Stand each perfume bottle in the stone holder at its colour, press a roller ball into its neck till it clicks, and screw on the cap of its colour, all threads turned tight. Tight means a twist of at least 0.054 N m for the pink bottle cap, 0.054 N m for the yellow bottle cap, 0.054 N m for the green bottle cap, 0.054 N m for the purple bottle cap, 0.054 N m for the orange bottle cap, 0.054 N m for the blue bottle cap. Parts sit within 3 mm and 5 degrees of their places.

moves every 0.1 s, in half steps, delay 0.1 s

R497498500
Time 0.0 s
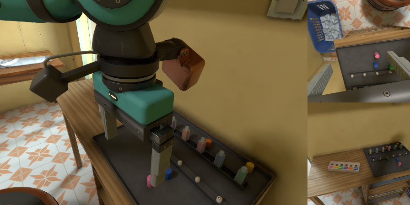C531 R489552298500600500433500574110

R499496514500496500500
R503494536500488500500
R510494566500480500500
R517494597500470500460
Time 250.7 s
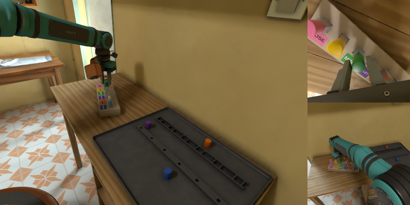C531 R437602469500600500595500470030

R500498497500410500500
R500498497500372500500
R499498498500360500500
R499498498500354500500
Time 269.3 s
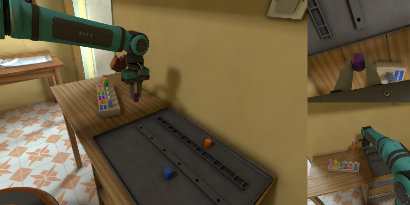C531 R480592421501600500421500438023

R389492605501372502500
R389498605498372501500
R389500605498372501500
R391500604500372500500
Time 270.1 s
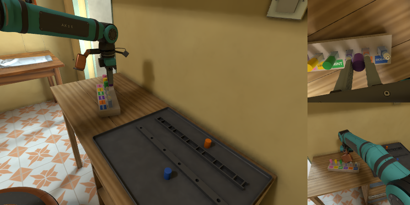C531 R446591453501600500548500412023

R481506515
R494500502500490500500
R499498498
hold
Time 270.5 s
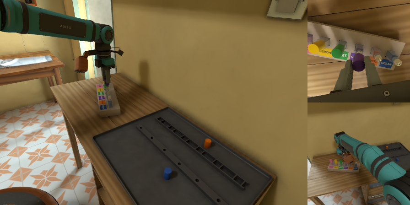C531 R441593458500600500568500427023

hold
hold
hold
R500498497
R501498494
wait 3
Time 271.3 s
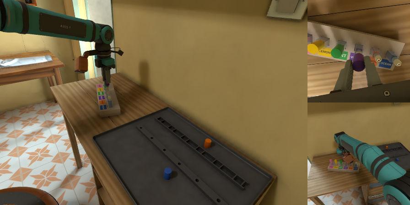C531 R441593457500600500568500427023

hold
R499508498
R496520498
R496530498
R497532497
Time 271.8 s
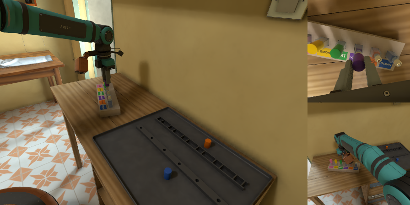C531 R441594457500600500568500427023

R499530498
R499526498
R499518498
hold
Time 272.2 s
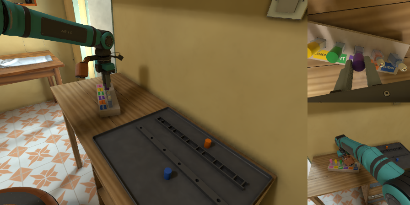C531 R441599457500600500568500427023

hold
hold
R502502499500544500500
R502502499500590500500
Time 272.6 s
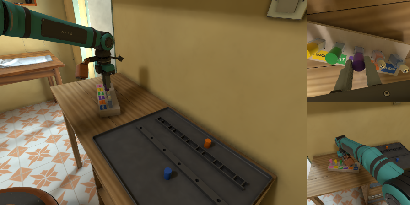C531 R441600457500600500568500427023

R499502498500628500500
R499502498500642500500
R499502498500646500500
R502502499500648500500
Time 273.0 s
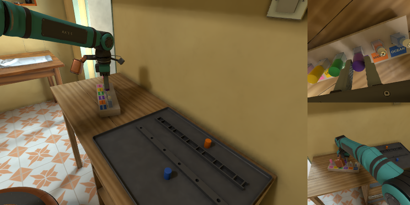C531 R441600457500600500509499400023

R502502499502648499500
R502502499502648499500
R500502497502648499500
R499502498502648499500
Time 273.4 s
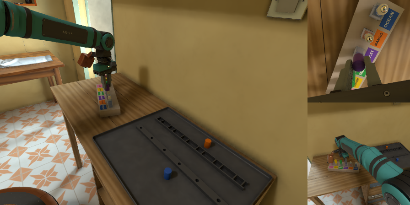C531 R441600457500600499433499426023

R500502497502646499500
R502502499502646499500
R502502499502648499500
R502502499502648499500
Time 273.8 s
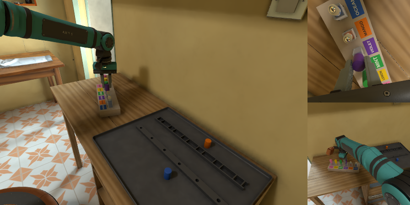C531 R441600457500600500400500497023

R500502497500648497500
R500502497499648498500
R500502497499648498500
R500502497500648500500
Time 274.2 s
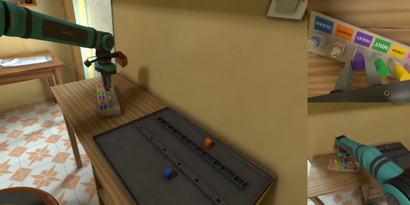C531 R441601457500600500430500571023

R500502497499648498500
R500502497499648498500
R500502497499648498500
R500500497499648498500
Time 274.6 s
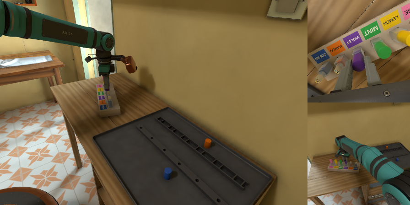C531 R441601457500600500504500600023

R499500498500648500500
R499500498500646500500
R499500498500646500500
R499500498500646500500
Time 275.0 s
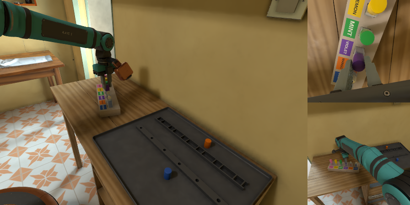C531 R441601457500600500575500566023

R499500498500642500500
R499500498500634500500
R500500497500612500500
R500500497500586500510
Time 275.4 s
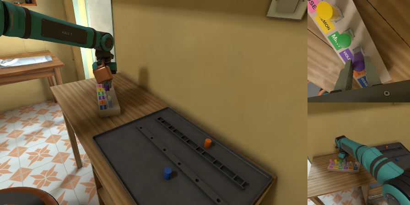C531 R441601457501600500600499495023

R500500497500554500507
hold
R500500497500512500500
hold
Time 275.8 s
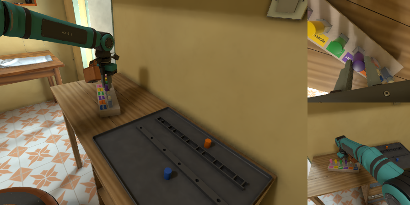C531 R441601457500600500594500465023

hold
hold
R499496498
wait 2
R499498498500454500500
R500498500500410500500
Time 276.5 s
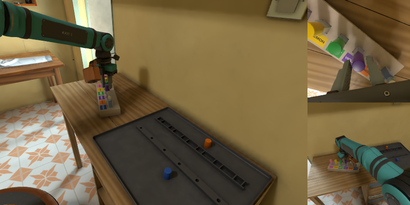C531 R441601457500600500593500464030

R500498500500372500500
R500498500500360500500
R499498498500354500500
R499496498500354500500
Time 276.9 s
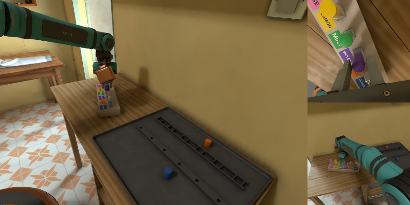C531 R441601457500600500598500520030

R500496497500354500500
R500496497500354500500
R500498497500354500500
R499498498502354499500
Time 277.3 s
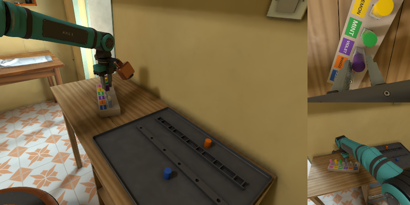C531 R441601457500600500552501585030

R499498498502354499500
R499498498502354499500
R500498497500354500500
R500498497500354500500
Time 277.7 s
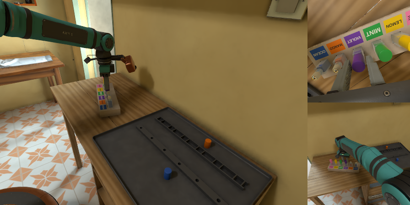C531 R441601457500600500474500597030

R500496497501354502500
R499496498501354502500
R499496498501354502500
R499498498500354500500
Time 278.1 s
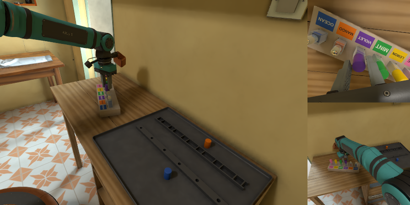C531 R441601457500600500412500547030

R499498498500354500500
R500498497500354500500
R500498497500354500500
R500498497498354501500
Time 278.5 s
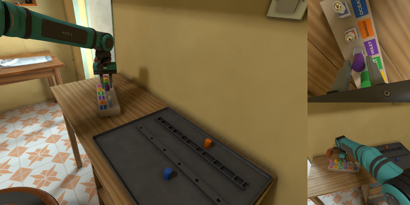C531 R441601457501600500405501468030

R499498498498354501500
R499496498498354501500
R499496498500354500500
R499496498500354500500
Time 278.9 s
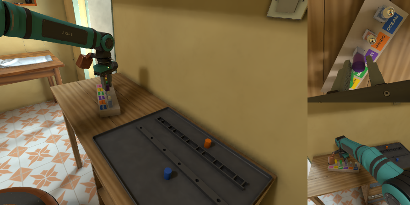C531 R441601457500600500458500409030

R500498497500358500500
R500498497498366501500
R500498497498390501500
R499498498500418500490
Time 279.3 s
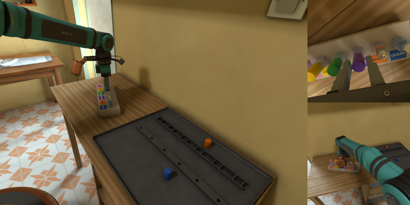C531 R441601457500600500536500407030

R499498498500448500500
hold
R499498498500490500495
hold
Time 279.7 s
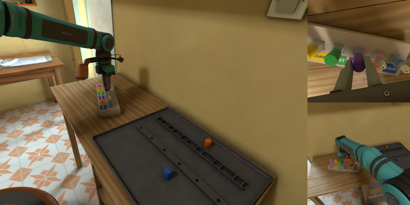C531 R441601457500600500568500426023

hold
R499498498500506500500
R499498498500544500500
R499498498500588500500
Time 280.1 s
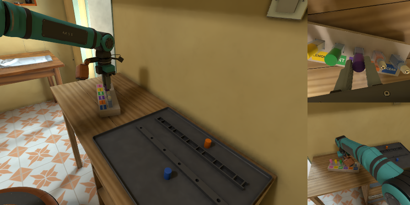C531 R441601457500600500567500426023

R500498497500624500500
R500498497500640500500
R500498497500644500500
R500498497500646500500
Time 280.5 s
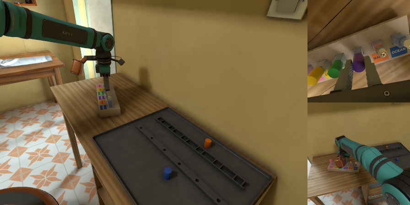C531 R441601457500600500508500400023

R500498497502646499500
R500498497502646499500
R500498497502646499500
R499498498500646500500
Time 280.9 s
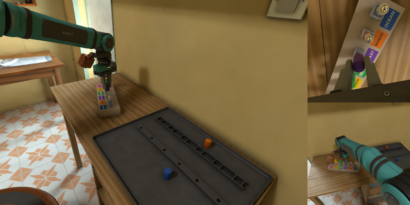C531 R441601457500600500433500426023

R499498498500646500500
R499498498499646498500
R500498497500646497500
R500498497500646497500
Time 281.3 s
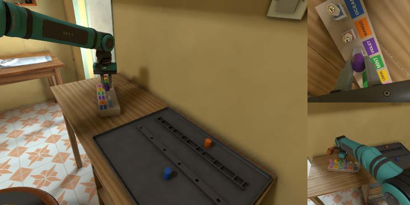C531 R441601457499600500400499498023

R500498497500646497500
R500498497499646498500
R500498497499646498500
R500498497499646498500
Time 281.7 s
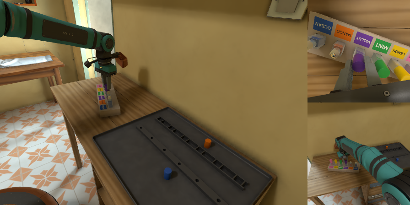C531 R441601457499600500430500571023

R500498497499646498500
R500500497499646498500
R500500497499646498500
R500500497499646498500
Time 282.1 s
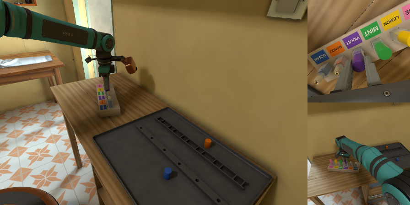C531 R441601457500600500504500600023

R500500497499646498500
R499500498500646500500
R499500498500648500500
R499500498500646500500
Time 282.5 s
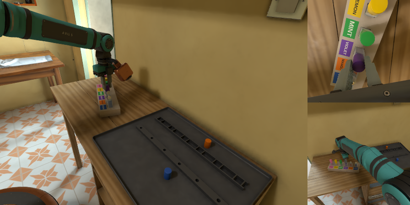C531 R441602457500600500575500566023

R499500498498642501500
R500500497500632500500
R500500497500610500500
R500500497500582500510
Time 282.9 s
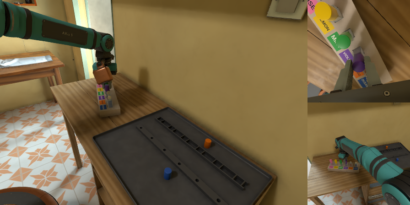C531 R441602457500600500600500494023

R500500497500552500507
R499498498500528500500
R499496498
hold
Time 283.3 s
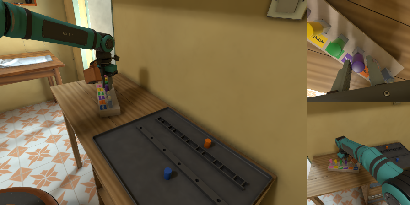C531 R441602457500600500594500465030

hold
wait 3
R499498498500454500500
R499498498500408500500
R499498498500372500500
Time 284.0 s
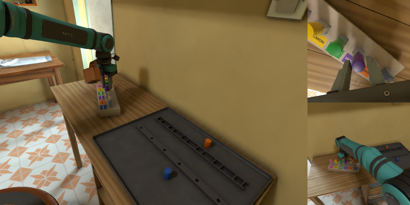C531 R441602457500600500595500468030

R499498498500360500500
R500498497500356500500
R500498497500354500500
R500498497500354500500
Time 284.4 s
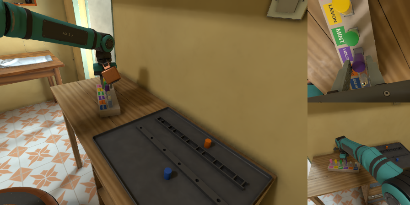C531 R441602457500600500592500540030

R499496498500354500500
R499496498502354499500
R499496498502354499500
R499498498502354499500
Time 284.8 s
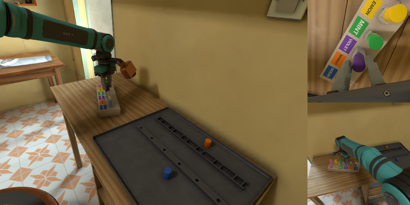C531 R441602457500600499534501594030

R499498498500354500500
R499498498500352500500
R500498497500352500500
R500498497501354502500
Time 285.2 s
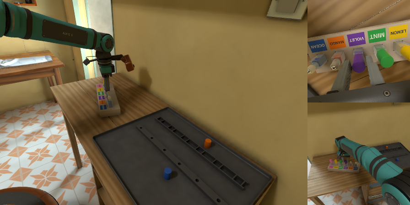C531 R441602457500600499455501589030

R500496497501354502500
R500496497501354502500
R499496498500354500500
R499498498500354500500
